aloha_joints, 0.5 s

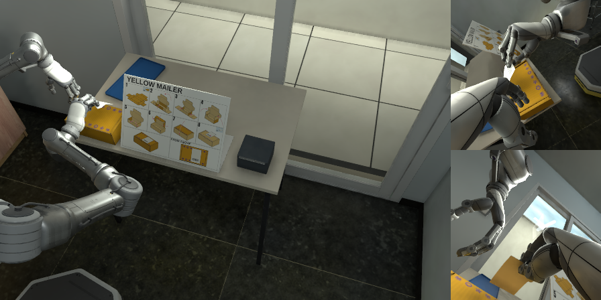R joints 49 11 -68 97 132 75 -96, 674 144 960, 87 14 -47, 46 7 89, 0, tips 17 43 134, 24 54 135, 6 56 135, -11 50 130. L joints 47 47 -31 90 78 -91 -38, 666 300 933, -7 25 -97, -22 94 26, 59, tips 12 -13 134, 25 -88 136, 7 -89 135, -12 -89 131. Torso joints 750. Base. Camera -37 -855 2090, 53 30 -79, 49 -87 -1
[0.813, 0.819, -0.540, 1.577, 1.361, -1.581, -0.670, 0.57, 0.012, -0.013, 0.134, 0.025, -0.088, 0.136, 0.007, -0.089, 0.135, -0.012, -0.089, 0.131, 0.860, 0.199, -1.178, 1.691, 2.306, 1.313, -1.671, 0.00, 0.017, 0.043, 0.134, 0.024, 0.054, 0.135, 0.006, 0.056, 0.135, -0.011, 0.050, 0.130, 0.750, 0.000, 0.000, 0.000]

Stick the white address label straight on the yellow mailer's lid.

[0.813, 0.819, -0.540, 1.577, 1.361, -1.581, -0.670, 0.57, 0.013, -0.014, 0.134, 0.025, -0.088, 0.136, 0.007, -0.088, 0.135, -0.012, -0.089, 0.131, 0.859, 0.204, -1.177, 1.694, 2.306, 1.311, -1.670, 0.00, 0.012, 0.058, 0.128, 0.022, 0.044, 0.132, 0.006, 0.052, 0.133, -0.011, 0.051, 0.130, 0.750, 0.000, 0.000, 0.000]
